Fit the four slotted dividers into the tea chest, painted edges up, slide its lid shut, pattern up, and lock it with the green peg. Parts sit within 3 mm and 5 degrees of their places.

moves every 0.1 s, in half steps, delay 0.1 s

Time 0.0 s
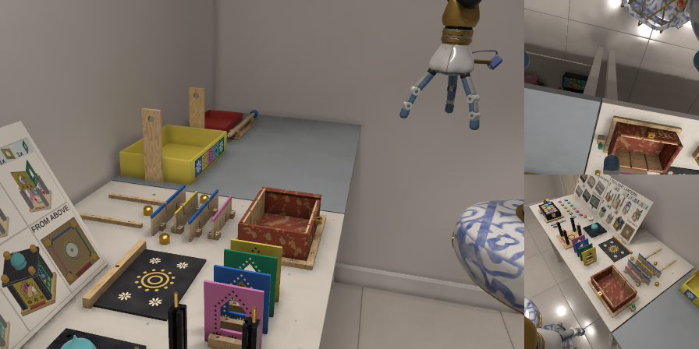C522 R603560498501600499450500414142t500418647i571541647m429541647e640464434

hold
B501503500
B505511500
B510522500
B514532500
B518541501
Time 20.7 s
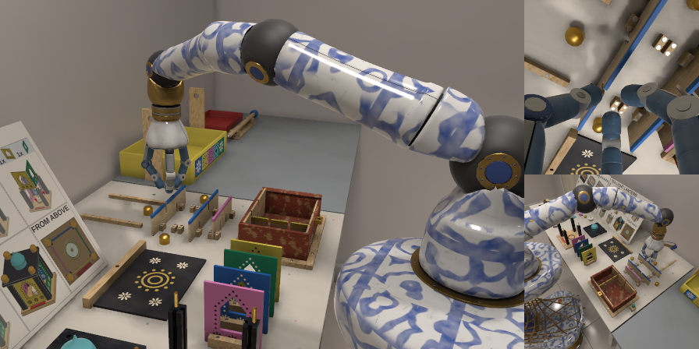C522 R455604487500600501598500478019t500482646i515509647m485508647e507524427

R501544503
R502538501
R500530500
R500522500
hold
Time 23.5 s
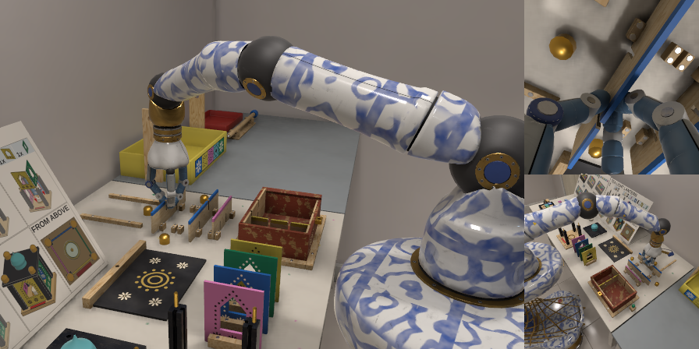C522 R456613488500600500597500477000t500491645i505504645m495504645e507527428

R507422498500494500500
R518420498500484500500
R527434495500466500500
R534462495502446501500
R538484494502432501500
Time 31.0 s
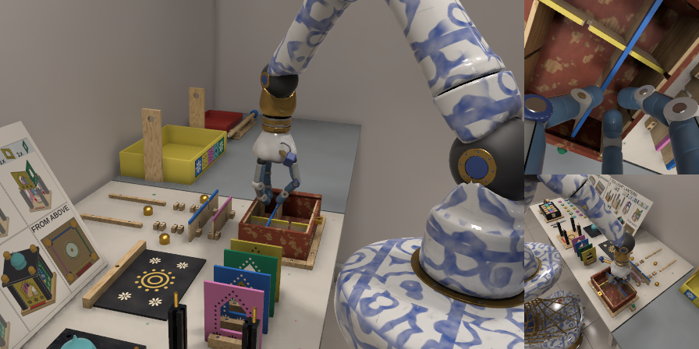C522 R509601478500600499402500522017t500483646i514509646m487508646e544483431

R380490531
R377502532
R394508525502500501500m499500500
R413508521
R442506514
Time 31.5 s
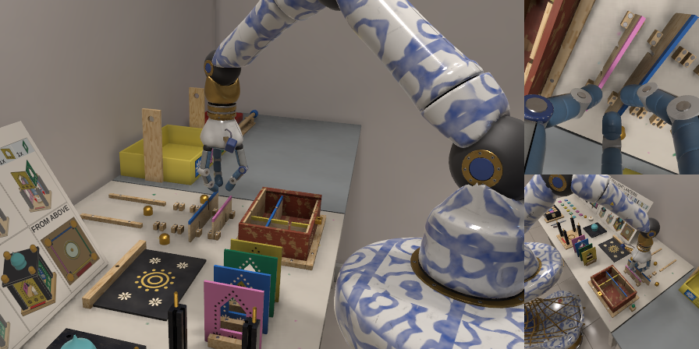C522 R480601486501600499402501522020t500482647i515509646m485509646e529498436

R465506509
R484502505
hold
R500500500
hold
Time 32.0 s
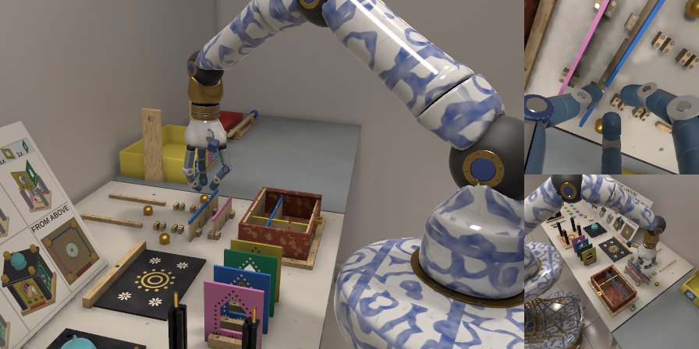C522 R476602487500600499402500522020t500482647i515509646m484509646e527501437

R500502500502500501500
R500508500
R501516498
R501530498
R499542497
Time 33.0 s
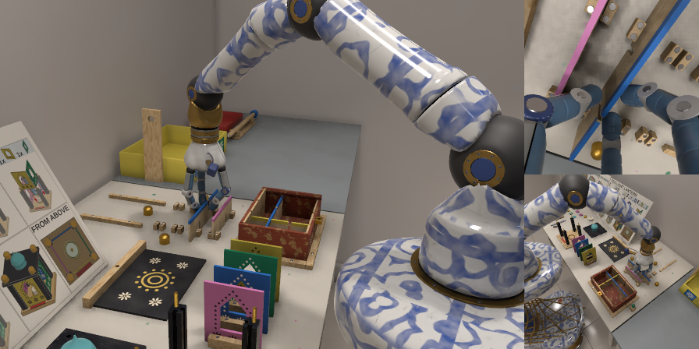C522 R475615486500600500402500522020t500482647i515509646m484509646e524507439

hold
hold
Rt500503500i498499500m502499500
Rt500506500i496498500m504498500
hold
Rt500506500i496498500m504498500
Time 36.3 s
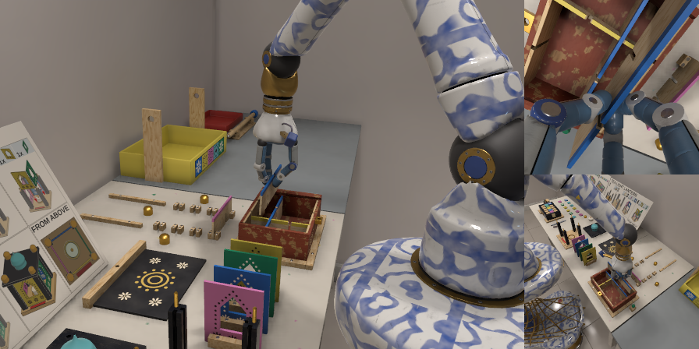C522 R516595476498600497402499521000t500492646i504505645m494505644e551478428

R550508490497500497500
R532504494
R514502496
hold
hold
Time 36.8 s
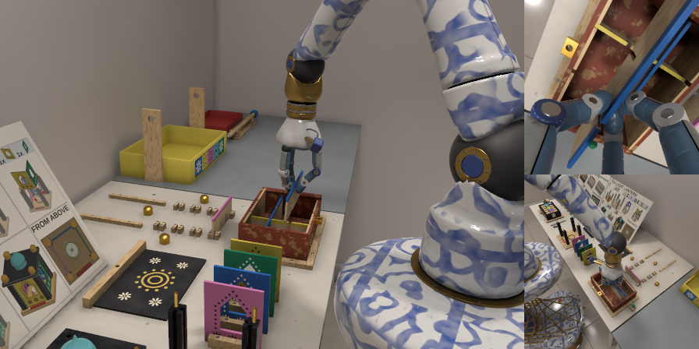C522 R524596475499600496402500521000t500492646i504505645m494505644e554477428

R500500500
hold
R501504498
R499508497501498498500
R499510497
R498510499
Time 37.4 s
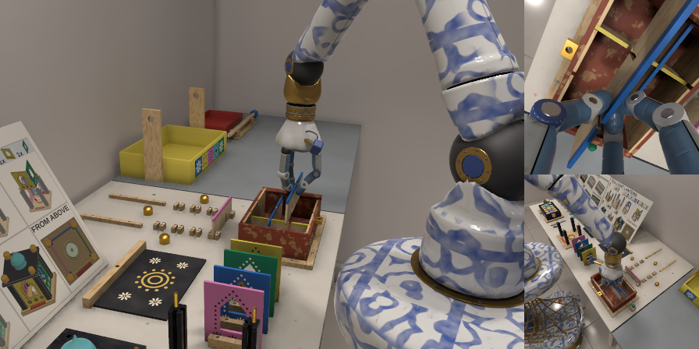C522 R524598474501600496402501520000t500492646i504505645m494505644e553477428

R500510500
R500510500
R500508500
R499508502
R501510503
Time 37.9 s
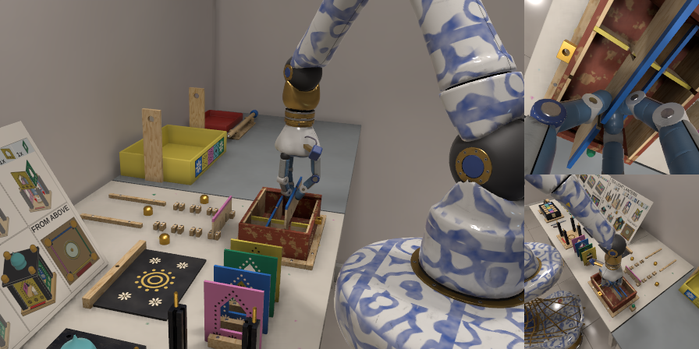C522 R524600474500600496402501520000t500492646i504505645m494505644e552478429

R502510501e491504501
R500510500
R498510499502500501500
R498512499504500499500
R501512498
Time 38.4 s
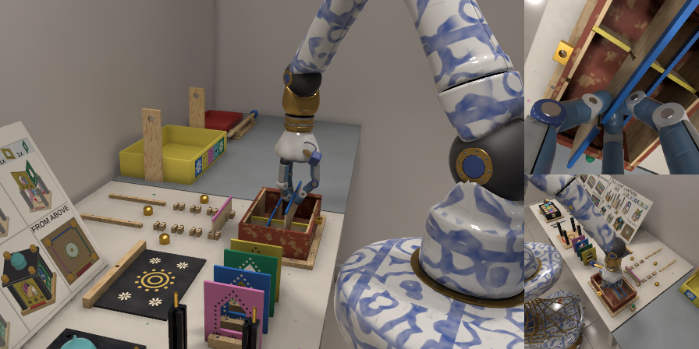C522 R524604474500600497402501520000t500492646i504505645m494505644e550480430

R501510498503500499500
R501510498
R499510497502500501500
R498510499i467478463
R500510500
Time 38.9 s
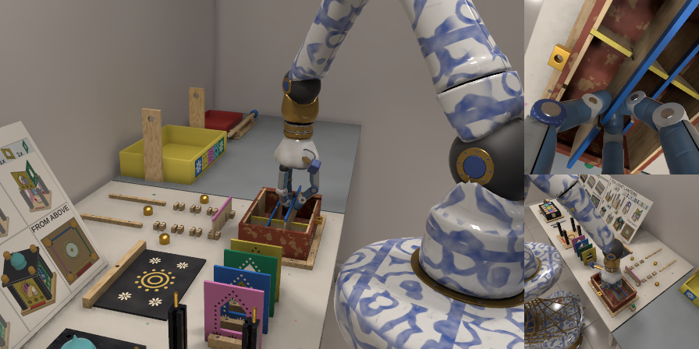C522 R524606474501600499402501520000t500492646i504505645m494505644e549481431

R500512500
R500512500
R500510500
R500510500
R500510500
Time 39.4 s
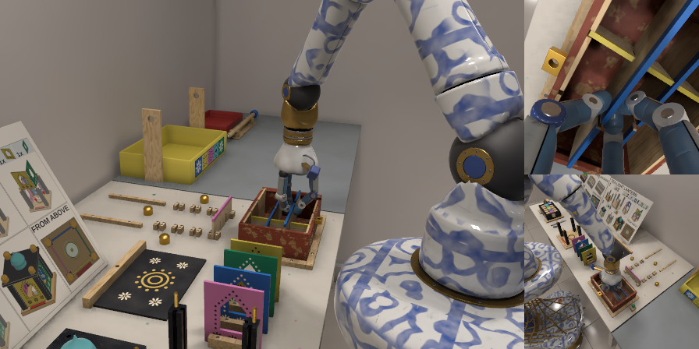C522 R524609474501600499402501520000t500492646i504505645m494505644e548482432

R500510500
R500510500
R502512501
R502512501
R500510500
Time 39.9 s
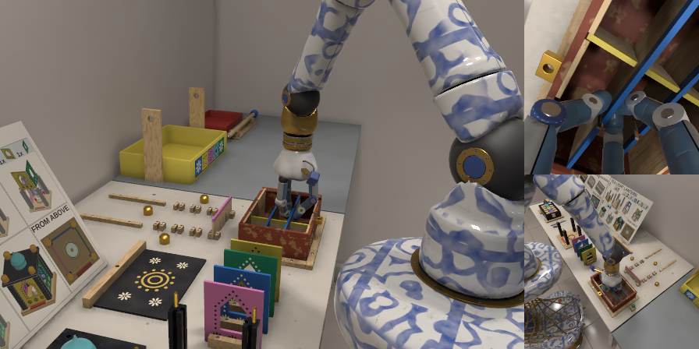C522 R524613474501600499402501520000t500492646i504505645m494505644e547484434

R500510500
hold
R500502500
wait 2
Rt500529479i469479468m531481471
R500498500t500514492i484489488m516490489
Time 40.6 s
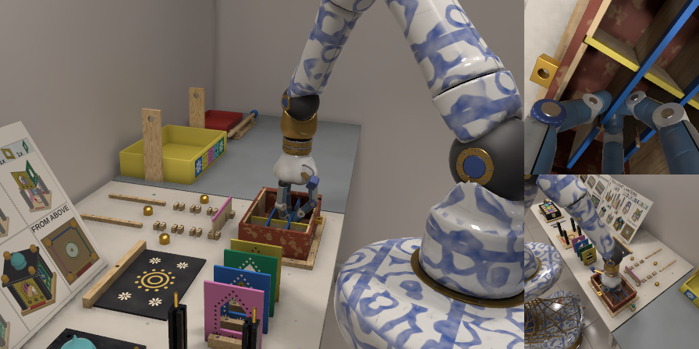C522 R524614474501600499402501520000t500492646i504505645m494505644e546484435

Rt500499500i499500500m500500501
Rt500499500i501500500m499500500
Rt500499500i501501500m499501500
R500498500t500499499i501501499m499501499
R500488500t500497499i502501499m497501499
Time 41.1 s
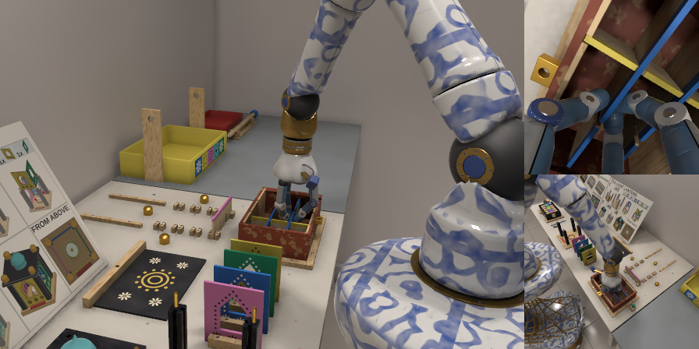C522 R524614474501600499402501520005t500489647i506507647m492507645e547484435

R500474500t500499499i503501499m498500499
R497450501t500494500i507502500m494502501
R487434502i507502501
R446444511i506501501
R402470519500502500500m497501501
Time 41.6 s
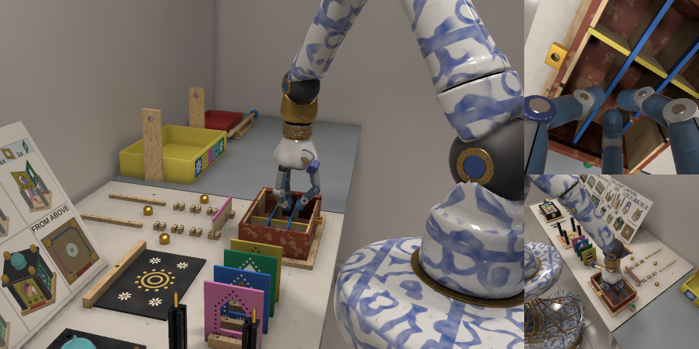C522 R521603475500600499402501521016t500483646i513509646m487509645e549480429

R378490524i502500500m498500501
R376500523502502501500
R392506520i501500500
R410510516
R439508511501500503500
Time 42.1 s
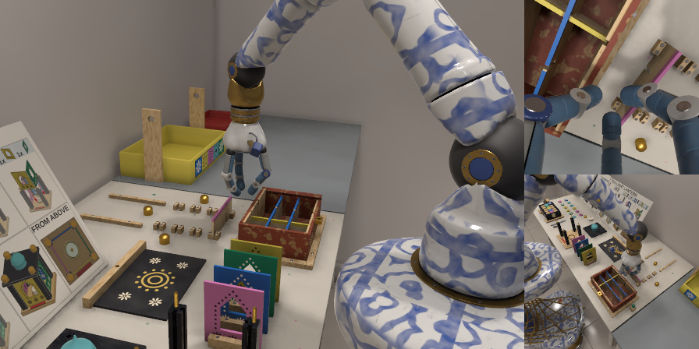C522 R492601481501600500402502522020t500482646i515509646m485509646e534491432

R466504507
R484502503
R493500502501500503500
hold
hold
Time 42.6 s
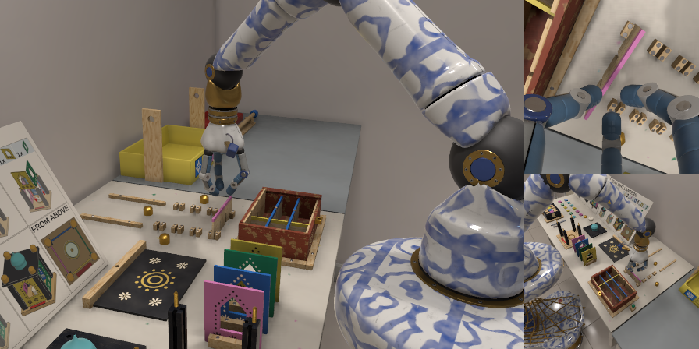C522 R485602482500600500402500522020t500482646i515509646m484509646e531493433

R502512501
R500524500
R500538500
R499544497500502500500
R500542500
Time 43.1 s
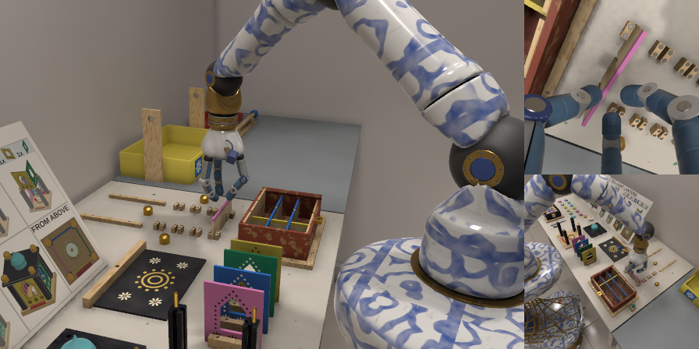C522 R485608482500600500402500522020t500482646i515509646m484509646e529497435

R500532500
R500516500
hold
hold
Rt500502500i498499500m502499500
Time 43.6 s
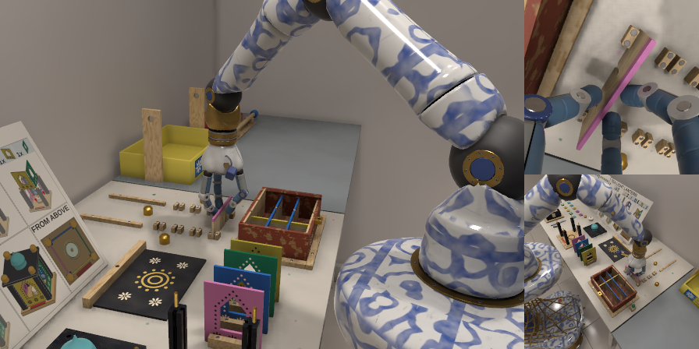C522 R485613482500600500403500523019t500482646i515509646m485509646e528499436

Rt500504500i496498500m504498500
hold
Rt500504500i496498500m504498500
Rt500504500i496498500m504497500
Rt500504500i496498500m504497500
Rt500504500i496497500m504497500
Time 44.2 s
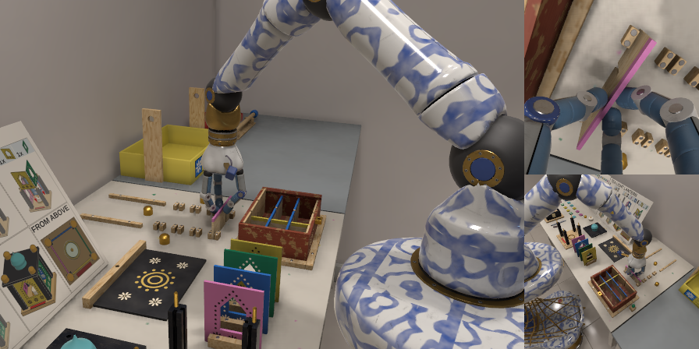C522 R485613482500600500403500523008t500488647i510506647m490506647e528499436

Rt500499500i496497500m505497500
Ri501500500m505497500
Rt500507497i493495496m508495495
Rt500521489i478487483m522487482
Rt500531479i466480467m533481466
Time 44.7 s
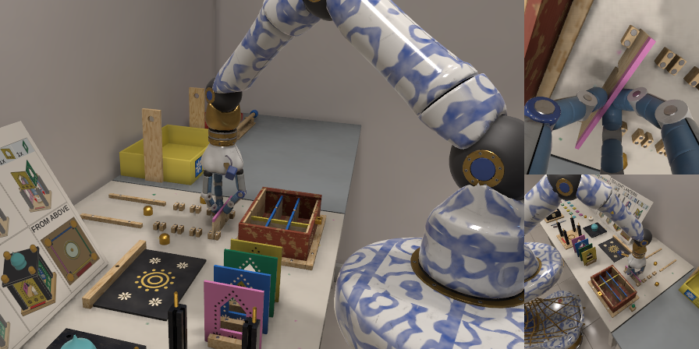C522 R485613482500600500403500523001t500489646i507504646m495504646e528499436

Rt500533476i464479462m535479462
hold
Rt500531477
hold
hold
R500488500
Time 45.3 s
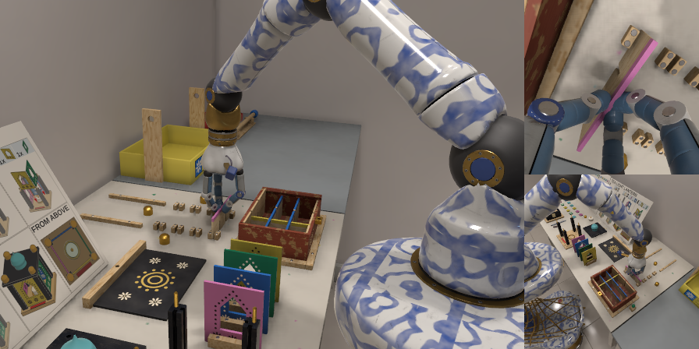C522 R485613482500600500403500523000t500491646i505504645m496504645e528499436

R500476500
R500454500
R502436501
R511420499500504500500
R520418498500514500500
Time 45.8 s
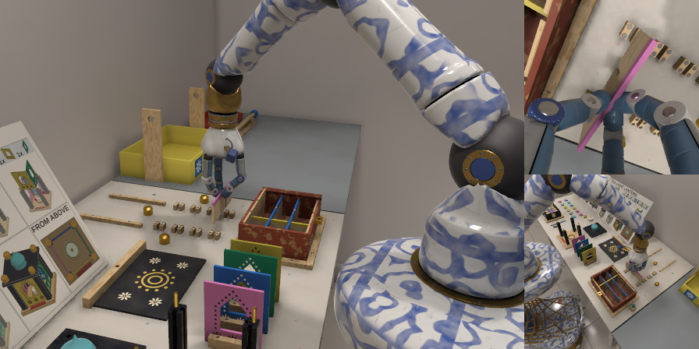C522 R486600482500600501403500524000t500491645i505504645m496504645e532492433

R530440498498536499500
R539468497498558499500
R547488497498568499500
R552496497500570500500
R554498497500570500500
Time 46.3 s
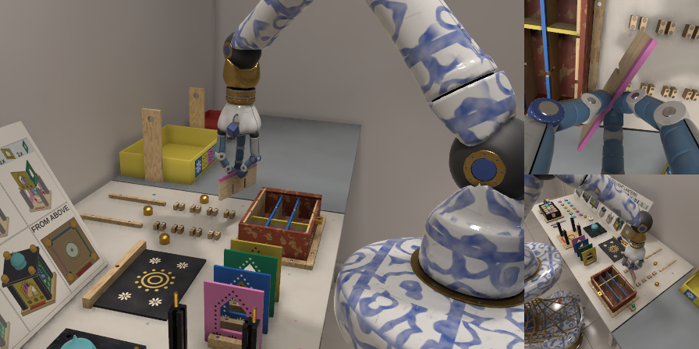C522 R496591481500600501426499567000t500491645i505504645m496504645e538484427

R556502496498570499500
R556504496498570499500
R554508495499570497500
R554510497499570497500
R554512497500568500500
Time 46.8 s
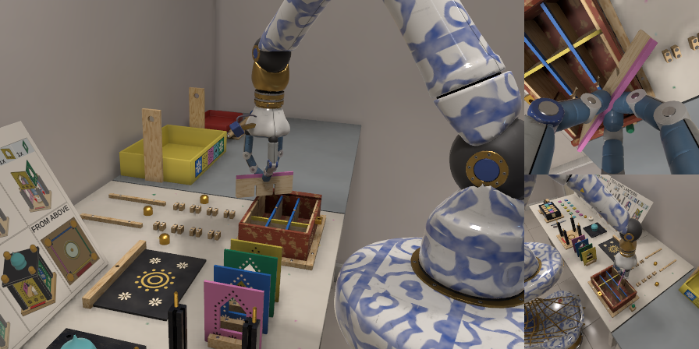C522 R511593480500600500482500598000t500491645i505504645m496504645e541481423

R549510498500560500500
R541508497500550500500
R527508496498534499500
R517504500499520497500
R508502501501510498500
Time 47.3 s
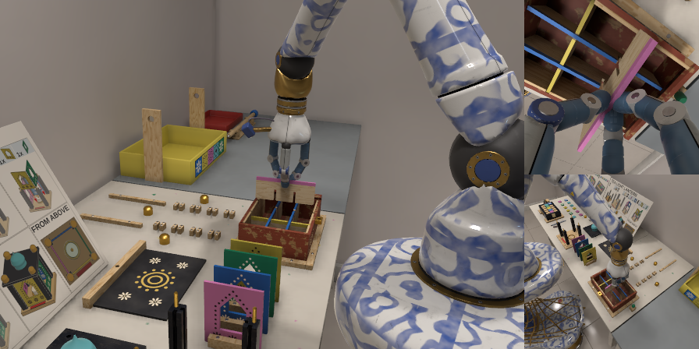C522 R520595479501600499521500598000t500491645i505504645m496504645e542480422

hold
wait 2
R500502500
R500506500500502500500
R500510500
R500510500
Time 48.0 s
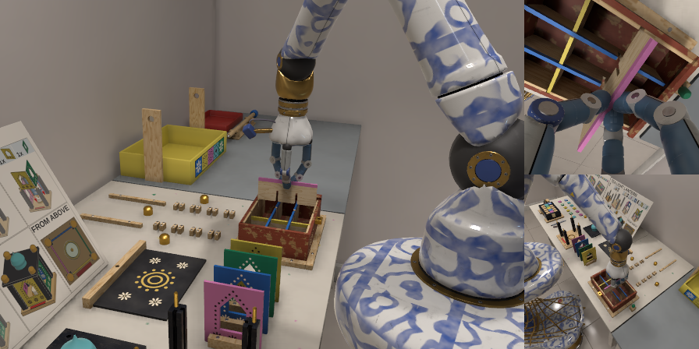C522 R521596479501600500524500597000t500491645i505504645m496504645e541480422

R499510502
R499510502
R497510501
R498510499
R500510500
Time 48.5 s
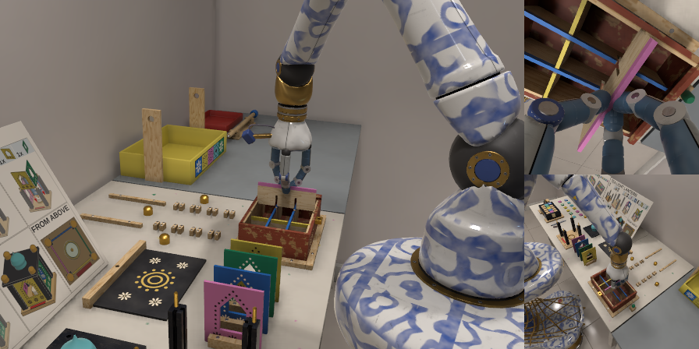C522 R520599480501600500524500597000t500491645i505504645m496504645e540481423

R500510500
R500510500
R500510500
R500510500
R500512500
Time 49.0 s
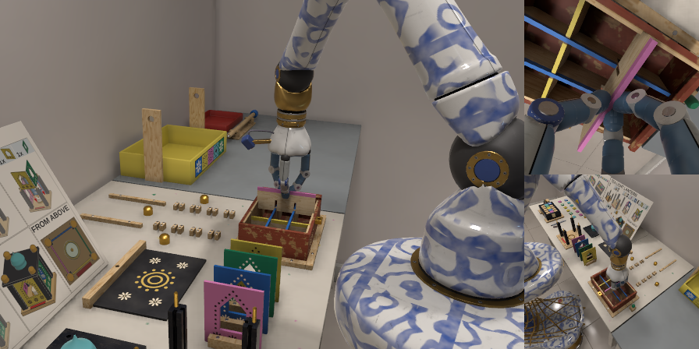C522 R520602480501600500524500597000t500491645i505504645m496504645e539483425

R500512500e487508500
R500512500e489508501
R501510498
R502510501
R500510500
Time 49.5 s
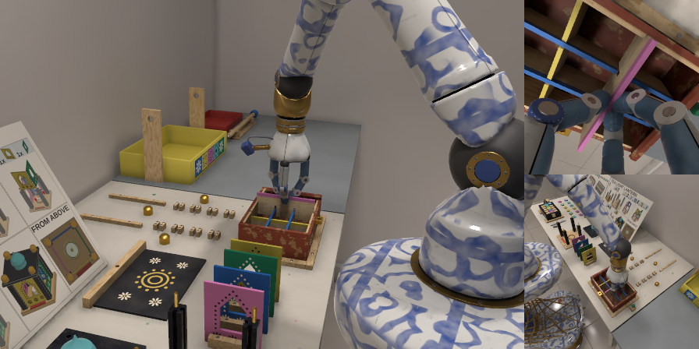C522 R520605480501600500524500597000t500491645i505504645m496504645e537484426

R500512500
R500512500
R500512500
R500510500
R500510500
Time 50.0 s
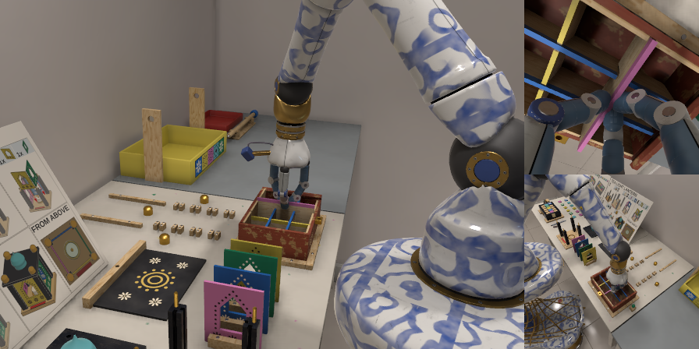C522 R520608480501600500524500597000t500491645i505504645m496504645e536486427

R500512500
R500512500
R500510500
hold
hold
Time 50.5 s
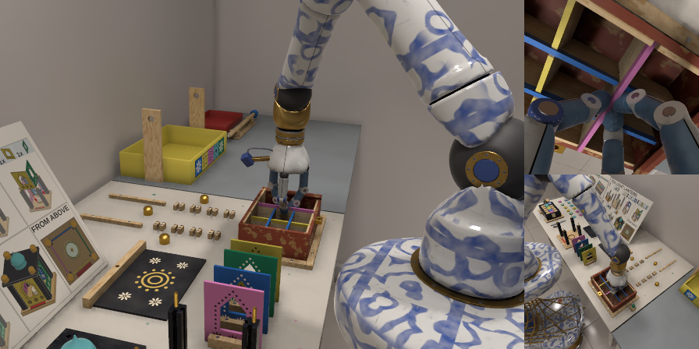C522 R520611480501600500524500597000t500491645i505504645m496504645e535487428

hold
hold
Rt500521487i475484479m525484478
Rt500505497i493496496m507496496
R500498500t500499500i501500500m499500500
Rt500499500i501501500m499501500
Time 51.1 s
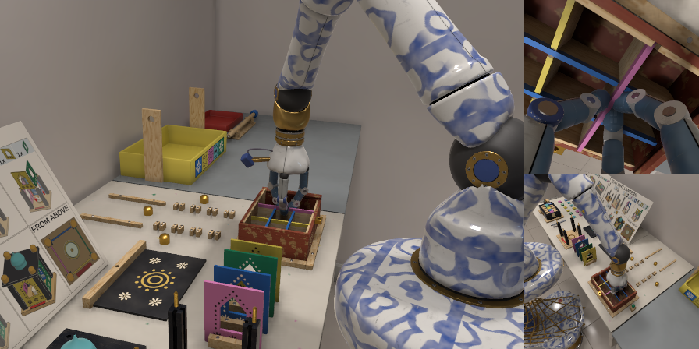C522 R520611480501600500524500597002t500489646i506505646m495505646e535487428

Rt500499499i501501499m499501499
R501498498t500499499i501501499m499501499
R501490498t500497499i503501499m497501499
R502480501i502500500m498500500
R502466501t500494501i507503501m492503501
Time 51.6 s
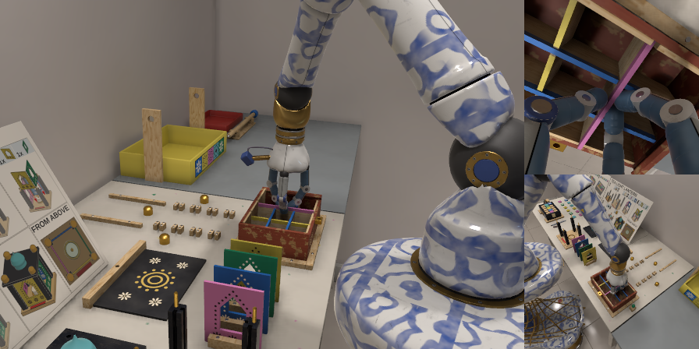C522 R520609480501600500524500597008t500486645i509507645m492507645e536486427

R500456500t500496501
R498460499t500497501m493503501
R500472500i503501501
R500486500m498500500
Rt500499500
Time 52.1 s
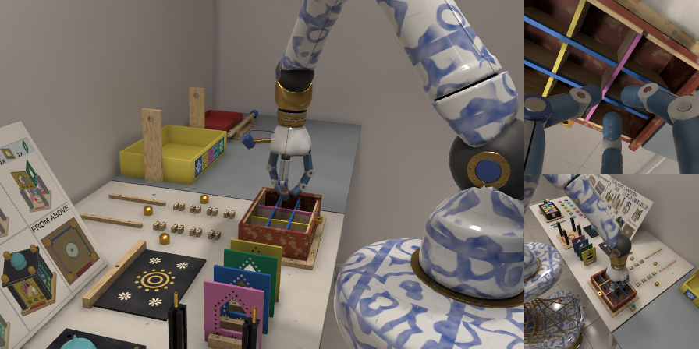C522 R520601480501600500524500597021t500482646i515510647m484510647e539482423

Ri501500500
hold
R500500500500502500500t500497500i503501500m497501500
R493500496500506500500t500494500i506503500m495503500
R485500488500510500500i505503500m495503500
R469498479500518500500
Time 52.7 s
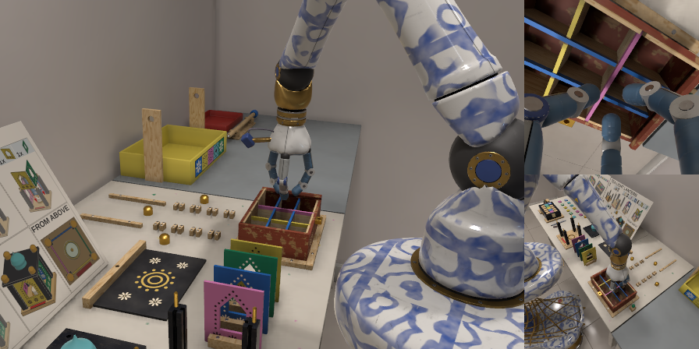C522 R519601479501600500527500596028t500477646i519511647m481511646e538482423

R453496469500526500500
R435494456500536500500
R420494445500546500500
R408494437499554502500
R399494431499560502500
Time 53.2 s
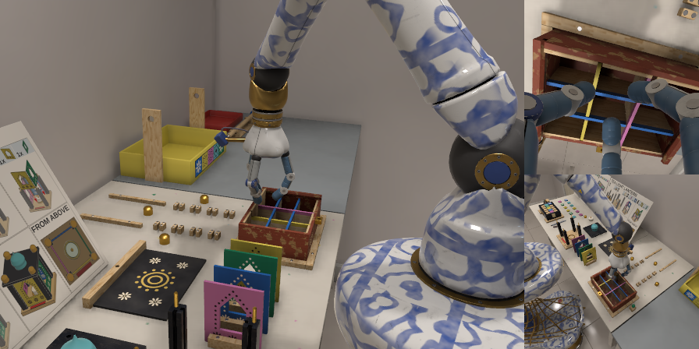C522 R503599468501600500556499583034t500475646i521513647m479512646e530484412

R395494430499562502500
R396494428499564502500
R399498430499566502500
R401502432499568502500
R403508433499562502500
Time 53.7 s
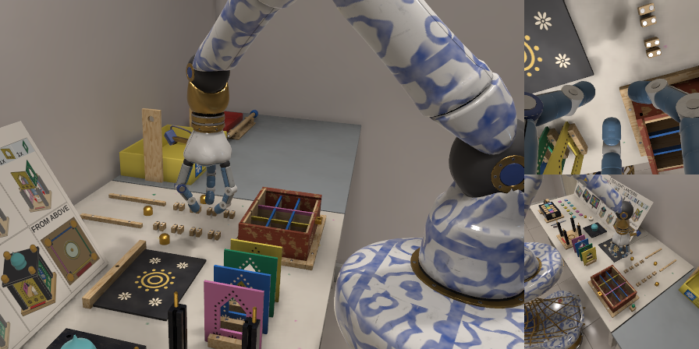C522 R476598450501600500592499538034t500475646i521513647m479512646e518491397

R401512432499554502500
R408522437499546502500
R414528443499544502500
R431528453499538502500
R449524464499532502500
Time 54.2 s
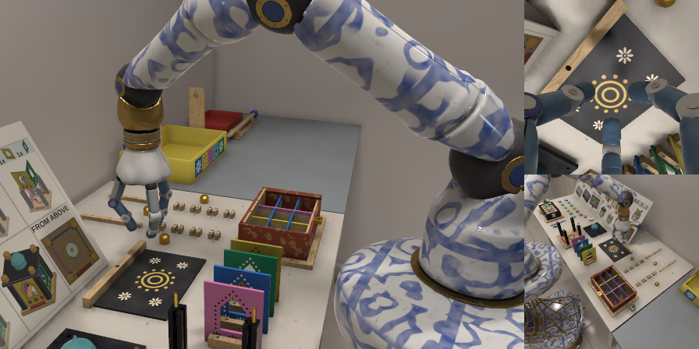C522 R452603434501600500600499493034t500475646i521513647m479512646e507505388

R464518475499522502500
R479510487499512502500
R491504495499506502500
hold
hold
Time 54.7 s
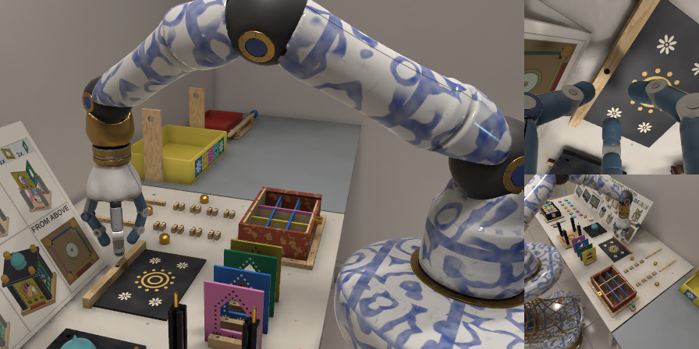C522 R445607429500600500598500478034t500475646i521513647m479512646e505510386

hold
hold
hold
R499498502
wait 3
R500508500
R501520503
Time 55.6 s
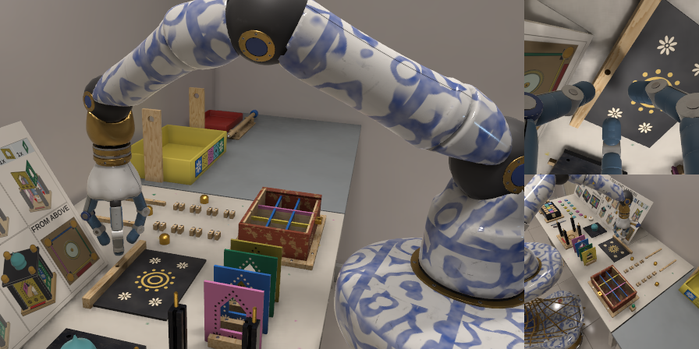C522 R445607429500600500598500479034t500475646i521513647m479512646e504510386

R500536506
R501548509
R500548506
R501544504
R500534500
